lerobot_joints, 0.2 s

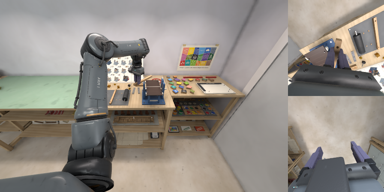R joints -18 139 35 110 -78 45 138, 420 -330 260, 0 0 -100, 0 -100 0, 94. L joints 5 134 -43 71 -72 53 107, 205 769 232, 0 0 -100, -72 69 0, 15. Torso joints 559. Base. Head 83 36. Camera 171 87 603, 10 80 -59, 99 -12 0
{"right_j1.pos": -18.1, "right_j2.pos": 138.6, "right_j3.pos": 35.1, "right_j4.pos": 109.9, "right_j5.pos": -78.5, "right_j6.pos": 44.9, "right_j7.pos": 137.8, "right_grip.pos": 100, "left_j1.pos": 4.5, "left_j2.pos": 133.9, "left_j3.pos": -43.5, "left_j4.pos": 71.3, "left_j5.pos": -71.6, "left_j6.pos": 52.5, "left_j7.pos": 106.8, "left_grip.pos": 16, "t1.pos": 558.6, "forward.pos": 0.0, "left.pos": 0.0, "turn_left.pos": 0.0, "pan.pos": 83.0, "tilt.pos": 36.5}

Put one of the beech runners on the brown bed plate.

{"right_j1.pos": -18.1, "right_j2.pos": 138.6, "right_j3.pos": 35.1, "right_j4.pos": 109.9, "right_j5.pos": -78.5, "right_j6.pos": 45.0, "right_j7.pos": 137.8, "right_grip.pos": 100, "left_j1.pos": -2.9, "left_j2.pos": 133.2, "left_j3.pos": -40.2, "left_j4.pos": 65.4, "left_j5.pos": -70.9, "left_j6.pos": 56.6, "left_j7.pos": 115.7, "left_grip.pos": 0, "t1.pos": 557.9, "forward.pos": 0.0, "left.pos": 0.1, "turn_left.pos": 0.0, "pan.pos": 82.9, "tilt.pos": 36.5}
